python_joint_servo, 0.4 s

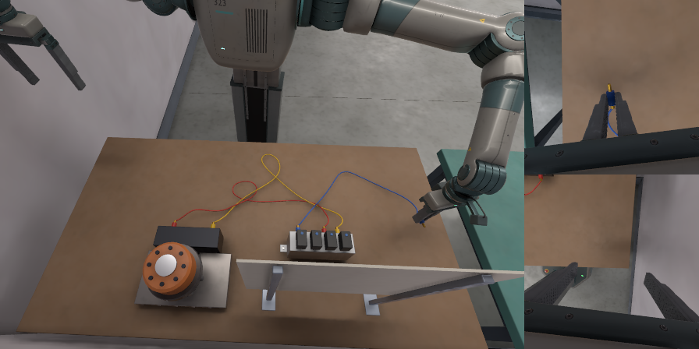R joints 9 104 6 127 111 -93 38, 371 -473 369, 0 0 -100, 0 -100 0, 128. L joints 93 81 -120 92 -91 63 -147, 470 633 61, 0 0 -100, 37 -93 0, 14. Torso joints 829. Base. Camera 846 167 817, -52 -8 -85, -16 99 1
right.servo_j([0.159, 1.822, 0.106, 2.223, 1.933, -1.627, 0.657])
right.gripper.move(0.128)
left.servo_j([1.621, 1.411, -2.089, 1.604, -1.581, 1.101, -2.572])
left.gripper.move(0.014)
torso.move(0.829)
base.move(0.000, 0.000, 0.000)

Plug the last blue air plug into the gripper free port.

right.servo_j([0.161, 1.821, 0.105, 2.223, 1.932, -1.628, 0.657])
left.servo_j([1.629, 1.410, -2.082, 1.634, -1.592, 1.117, -2.541])
left.gripper.move(0.000)
